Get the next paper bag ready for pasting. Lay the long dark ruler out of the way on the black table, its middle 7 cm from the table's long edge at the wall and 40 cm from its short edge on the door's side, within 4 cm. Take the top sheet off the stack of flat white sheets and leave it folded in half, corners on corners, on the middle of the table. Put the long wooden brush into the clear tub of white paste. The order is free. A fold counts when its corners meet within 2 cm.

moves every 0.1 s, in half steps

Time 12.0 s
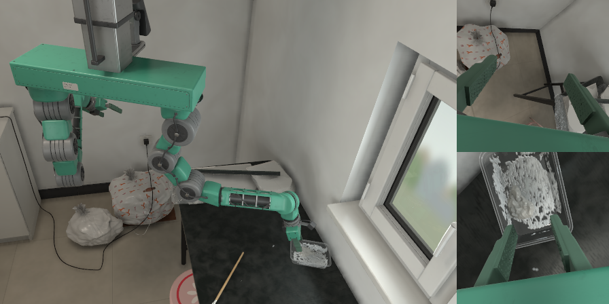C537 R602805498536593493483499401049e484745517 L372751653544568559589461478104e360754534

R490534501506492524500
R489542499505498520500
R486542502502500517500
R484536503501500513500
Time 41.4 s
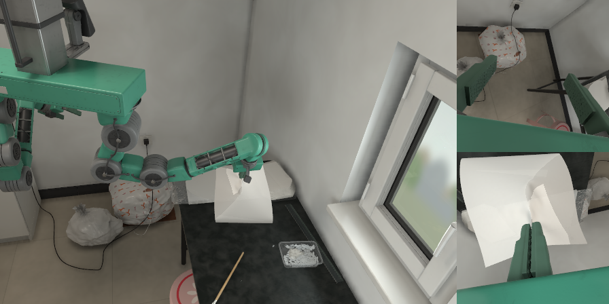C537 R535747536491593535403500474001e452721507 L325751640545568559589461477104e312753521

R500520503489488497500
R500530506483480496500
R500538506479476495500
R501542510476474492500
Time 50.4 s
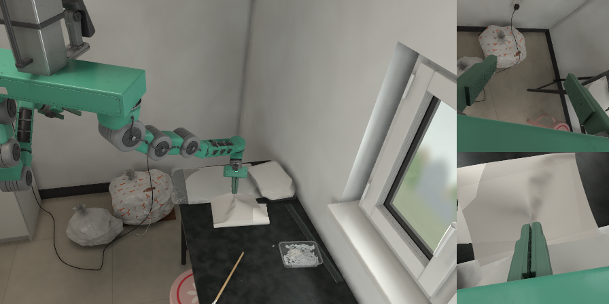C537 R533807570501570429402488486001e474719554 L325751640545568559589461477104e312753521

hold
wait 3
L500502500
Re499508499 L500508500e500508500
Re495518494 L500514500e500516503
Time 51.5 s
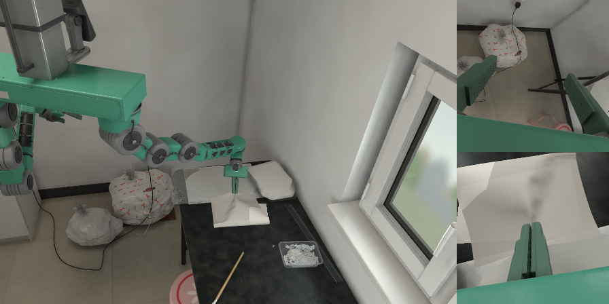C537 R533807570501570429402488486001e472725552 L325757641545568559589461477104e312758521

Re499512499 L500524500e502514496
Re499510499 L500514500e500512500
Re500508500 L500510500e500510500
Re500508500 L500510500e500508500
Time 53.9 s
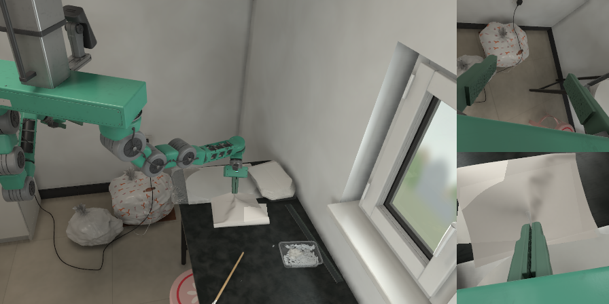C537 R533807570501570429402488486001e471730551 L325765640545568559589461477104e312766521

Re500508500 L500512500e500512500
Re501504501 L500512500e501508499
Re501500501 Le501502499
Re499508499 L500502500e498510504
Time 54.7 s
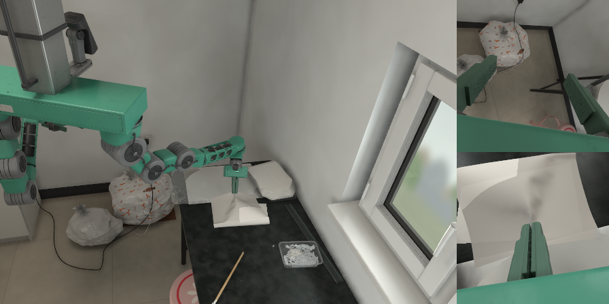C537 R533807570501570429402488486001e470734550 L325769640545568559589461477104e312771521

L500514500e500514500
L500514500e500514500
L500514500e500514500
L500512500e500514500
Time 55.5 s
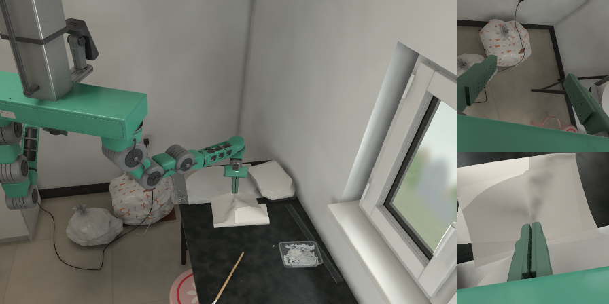C537 R533807570501570429402488486001e469737549 L325776640545568559589461477104e312777521

L500512500e500512500
L500510500e500510500
L500510500e500510500
L500510500e500510500
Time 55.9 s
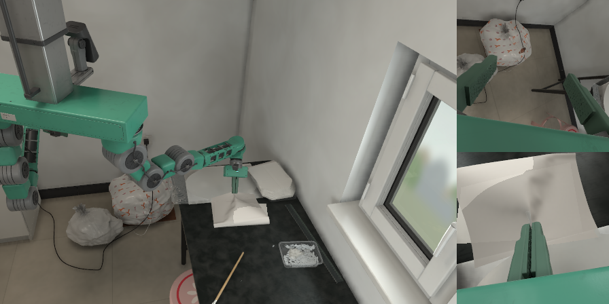C537 R533807570501570429402488486001e469738549 L325778640545568559589461477104e312779521

L500512500e500512500
L500512500e500512500
L500512500e500512500
L500510500e500510500
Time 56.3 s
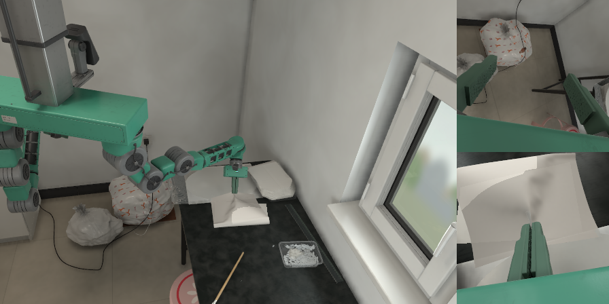C537 R533807570501570429402488486001e469740549 L325780640545567559589461477104e312782521

L500510500e500510500
L500510500e500510500
L500510500e500510500
L500510500e500510500
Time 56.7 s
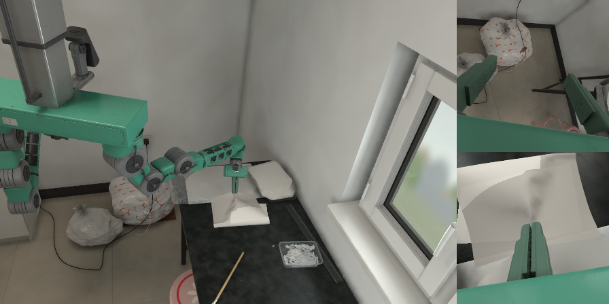C537 R533807570501570429402488486001e469740549 L325782640545568559589461477104e312784521

R500502500 L500510500e500510500
Re503506500 L500510500e500506500
Le500506500
Re501506501 L500506500e500504500
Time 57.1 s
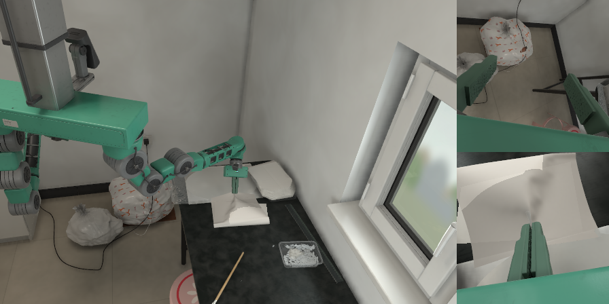C537 R533807570501570429402488486001e469741549 L325784640545568559589461477104e312786521

Le500506500
Re501504501 L500506500e500504500
Le500506500
L500506500
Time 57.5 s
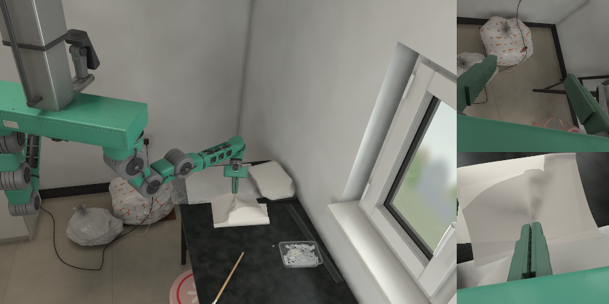C537 R533807570501570429402488486001e469742548 L325785640545568559589461477104e312787521

hold
hold
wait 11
R501510501499500499500
R501520504496500496500
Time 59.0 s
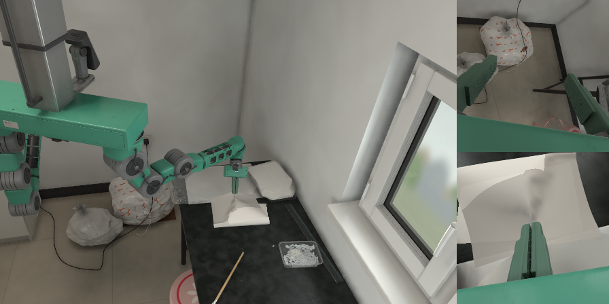C537 R534808570502570429402488486001e469743549 L325785640545568559589461477104e312787521

R500518503
hold
hold
hold
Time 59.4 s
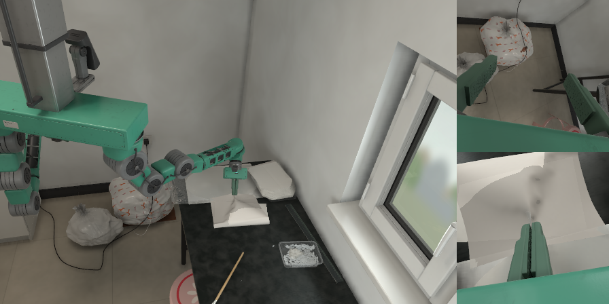C537 R534810571503569428401490486001e469744549 L325785640545568559589461477104e312787521

hold
R510500499500506500500e511504503 Le501500499
R520502495500514497500e526502508 Le500498500
R529500493500520494500
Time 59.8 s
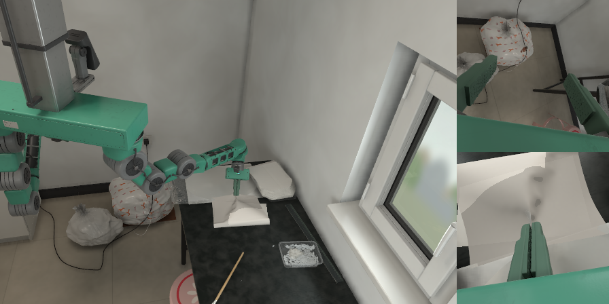C537 R536810570499569427401491493001e471745550 L325785640545568559589461477104e312787521

R529502493500522494500
R523508493500518494500
R516512488500510492500
R509516486502504490500
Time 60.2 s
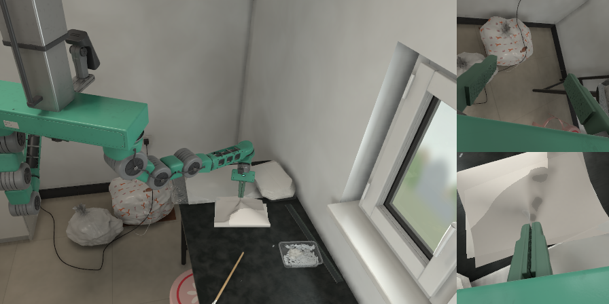C537 R541812568495569428400496503001e477744552 L326785641545567559589461477104e312787521

R502518485499502490500
R502512490499502493500
hold
hold
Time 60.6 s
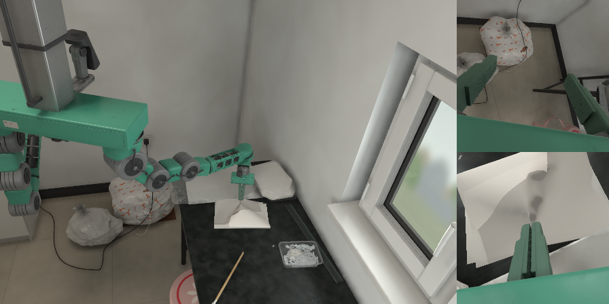C537 R541814566497569428400500504001e476747550 L325785640545568559589461477104e312787521

hold
hold
R500512497
R500524494
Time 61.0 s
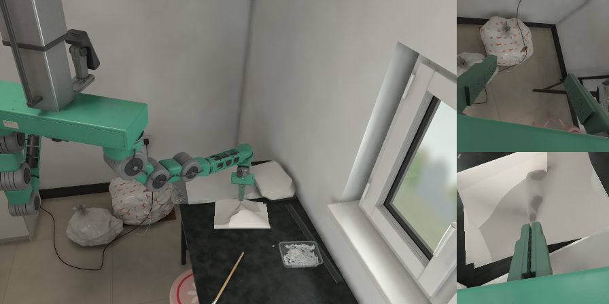C537 R541815566497569428400500504001e476747550 L325785640545568559589461477104e312787521

R500526494
R500522497
R500518500
R501514501500500500512
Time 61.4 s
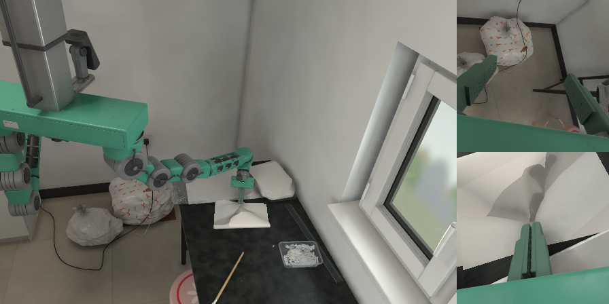C537 R541820566497569428400500504001e476749550 L325785640545568559589461477104e312787521

R500510503
R500504503500500500525
R497502503
R497500503501500501537
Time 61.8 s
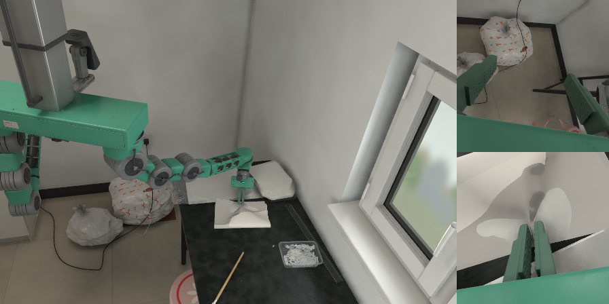C537 R542820566497569428400500504011e477749551 L325785640545567559589461477104e312787521

R497500503
R497500503500500500537
R497502503
R499502501
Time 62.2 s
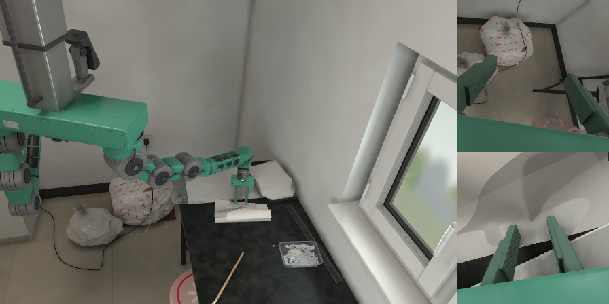C537 R542819567498569428400501504045e477748551 L326785640545567559589461477104e312787521

R497502500
hold
R495504497
R496502498
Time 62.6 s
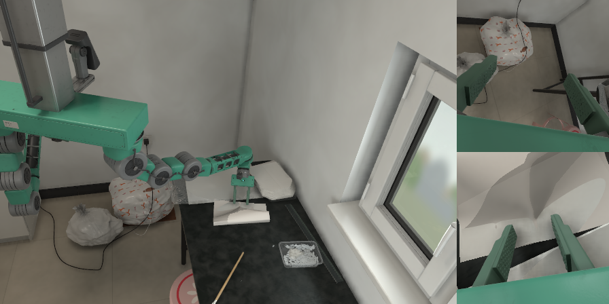C537 R542818567497569428400500504052e477748551 L325785640545568559589461477104e312787521

R496492498
R497482500
R499472501
R499466501
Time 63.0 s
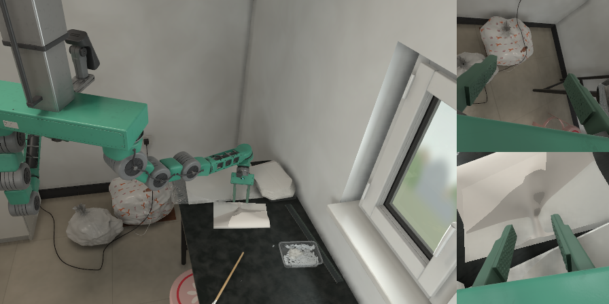C537 R541814567497569428400500504052e476747551 L325785640545568559589461477104e312787521

R496452501
R493440504
R491432505497500500500
R491432505
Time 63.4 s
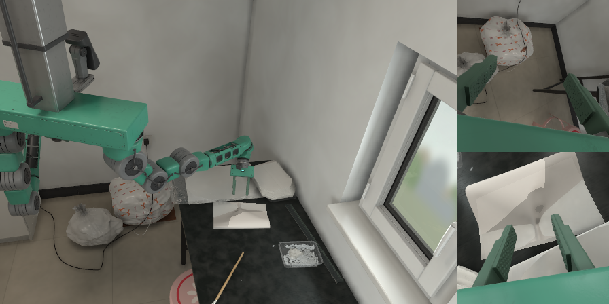C537 R540804568498569428400500504052e474742550 L325785640545568559589461477104e312787521

R493444504
R497462503
R499482501
R500492500
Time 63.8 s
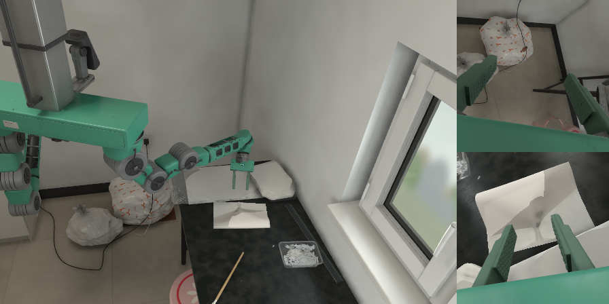C537 R539795569497568427400500504052e474735550 L325785640545568559589461477104e312787521

hold
hold
hold
R501504480499500501507
R501506456497498500521
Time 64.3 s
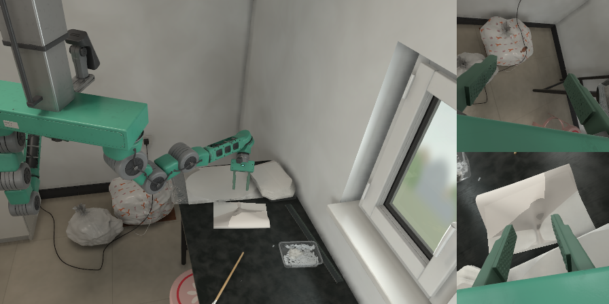C537 R539795566497568427400500504052e474735549 L325785641545567559589461477104e312787521

R504512429497498500500e478536455
R506514411496496501537e475546445
R508516401496496501500
R508516398494496500540
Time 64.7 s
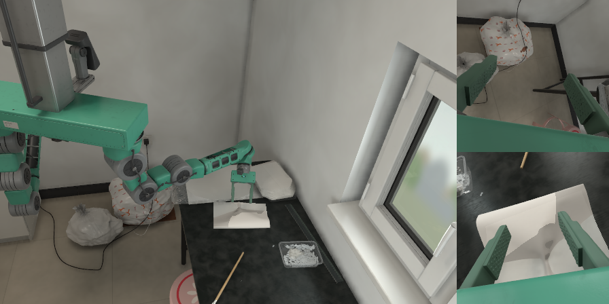C537 R541798548499566425400500501076e468743538 L325785640545568559589461477104e312787521

R506522405494496500532
R506528417
R505538437497498500500
R504548456
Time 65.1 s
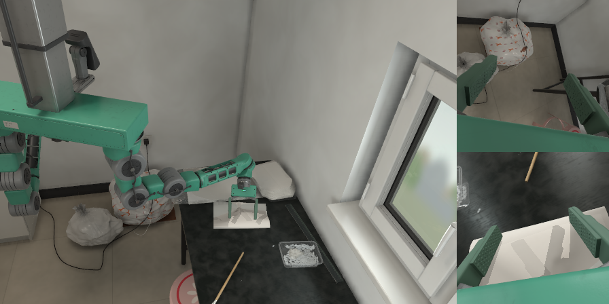C537 R542805532501565424400500499104e463753529 L325785640545568559589461477104e312787521

R501550475
R499546484
R499536490
R500528494
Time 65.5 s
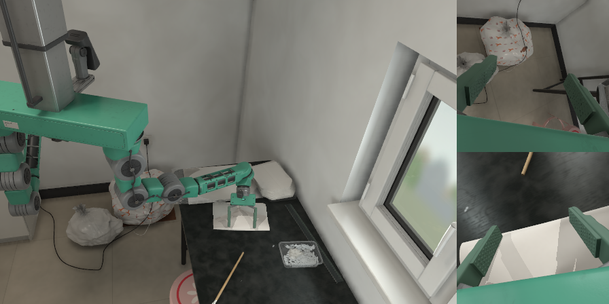C537 R542813528501564423400500499104e462758527 L325785640545568559589461477104e312787521

R500522497
R500520497
R502512493
R504504486
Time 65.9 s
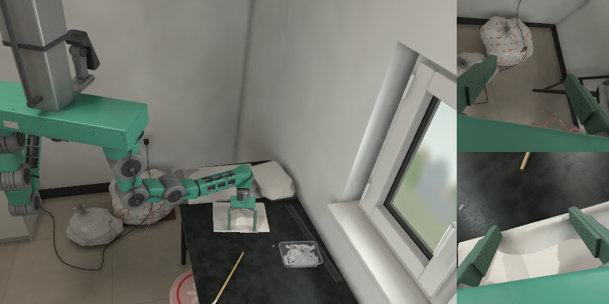C537 R542816528501564423400500499104e462760527 L325785640545568559589461477104e312787521

R504504480
R501504480
R499504487
hold
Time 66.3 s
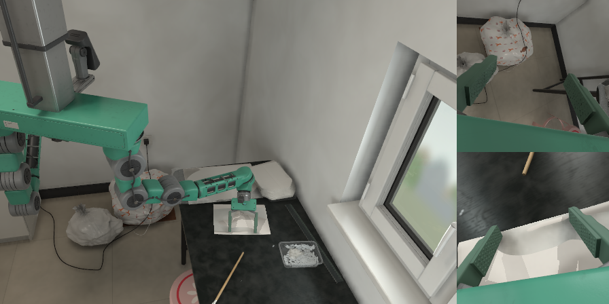C537 R543817524501564423400500499104e462761526 L325785640545568559589461477104e312787521

hold
hold
R505502479
R513502461e498502486
R515502448e500504482
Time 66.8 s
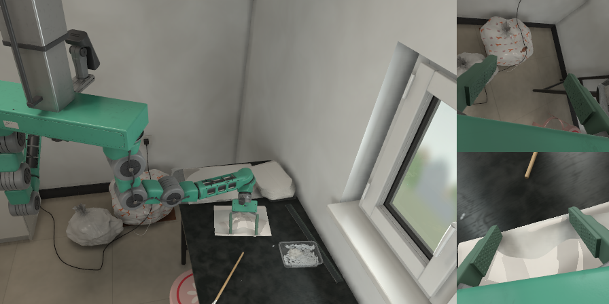C537 R544817521500564423400500499104e462761524 L325785641545567559589461477104e312787521

R517502447e498504483
R517502453
R515502460
R508502476
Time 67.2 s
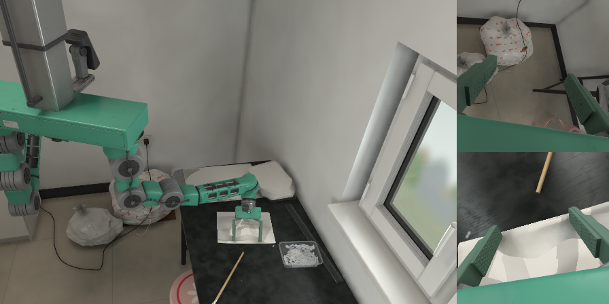C537 R547817512500564423400500499104e462762521 L325785640545567559589461477104e312787521

R503502489
R499502499
hold
hold
R499480501
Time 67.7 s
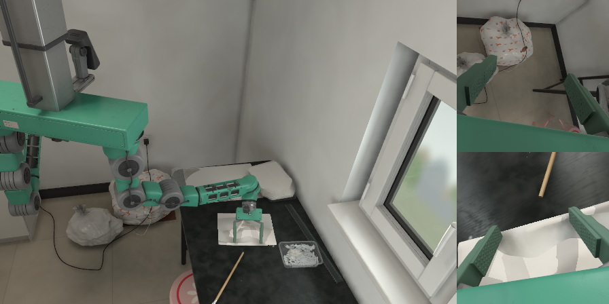C537 R548817510500564423400500499104e462762521 L325785640545568559589461477104e312787521

R497452503
R499422499
R495412486500502500488
R482428459496516501500
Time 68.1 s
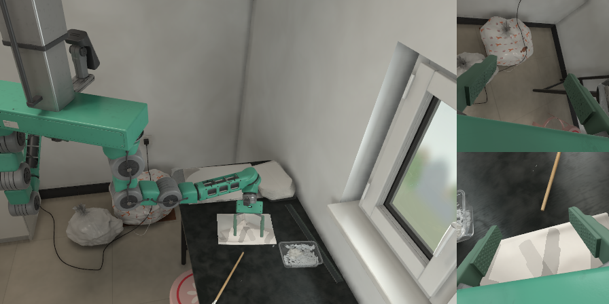C537 R547803509501564424400500499104e460758520 L325785641545567559589461477104e312787521

R470452433491530502475
R464472412489538502500
R461480403489538502469
R459486400490538504500e510472472 Le500502500
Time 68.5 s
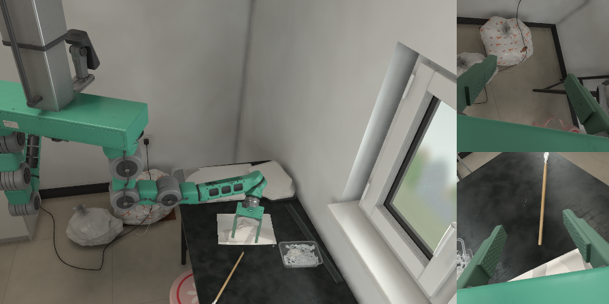C537 R541795492481559422403500523082e461753515 L325785640545567559589461477104e312787521

R461488409490534504481e511472474
R470490430491526502500e510478481 Le500502500
R480494454496518501500
R489498475497510500500
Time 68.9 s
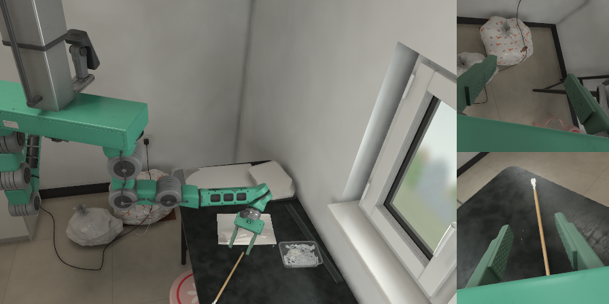C537 R534793477465555424409500542063e463749511 L325786640545568559589461477104e312787521

hold
hold
hold
hold
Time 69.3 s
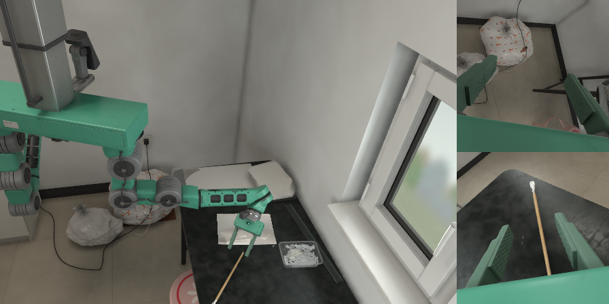C537 R534793476464554424410500543063e463749510 L325785640545568559589461477104e312787521

R496516493500500500493
R491534487500502500484
R487550482
R488554481500500500475
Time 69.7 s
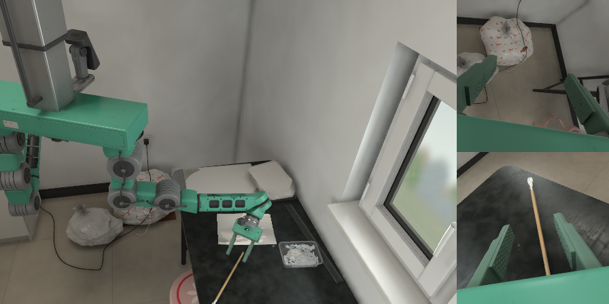C537 R532799473463554424410500544060e462753510 L325785640545568559589461477104e312787521

R490556480
R488554478500500500478
R488548481
R491542487500500500492
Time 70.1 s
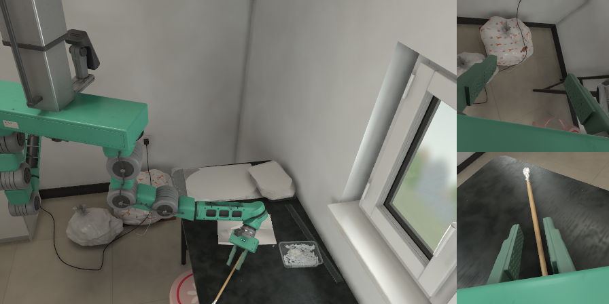C537 R530810469463554424410500544031e460760508 L325785640545568559589461477104e312787521

R495534491
R499528496500498500496
R501526499
R500524500500500500477
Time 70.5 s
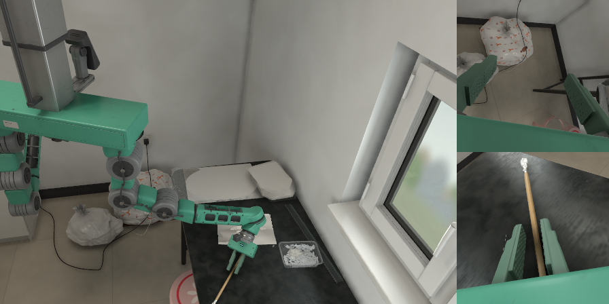C537 R529818468463554424410500543022e460763508 L325785640545568559589461477104e312787521

R499518501
R500508500
hold
hold
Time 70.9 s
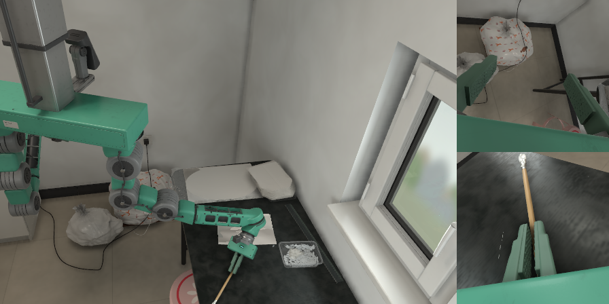C537 R529819468463554424410500544007e460764508 L325785640545568559589461477104e312787521

hold
R500498500
R500482500
R500460500
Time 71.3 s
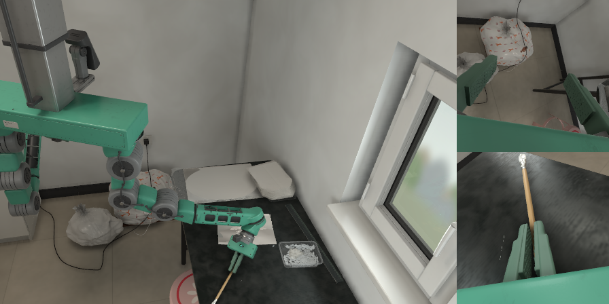C537 R529817468463554424410500543007e460763508 L325785640545568559589461477104e312787521

R501440501
R500430500500500500500
R500438500
R500454500
